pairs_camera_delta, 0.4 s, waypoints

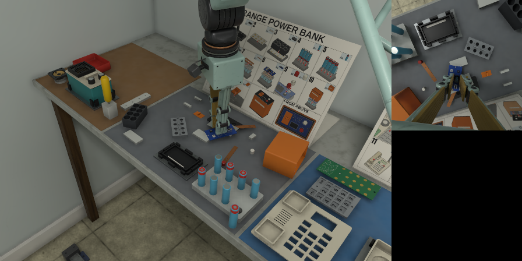R 68 -20 977, 3 74 67, -33 -62 71, 20. Camera 643, 1 -77 -64

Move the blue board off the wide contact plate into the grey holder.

position x=-1 y=+0 z=+0 rotation rx=+0.6 ry=+0.0 rz=+0.0 grip=-13
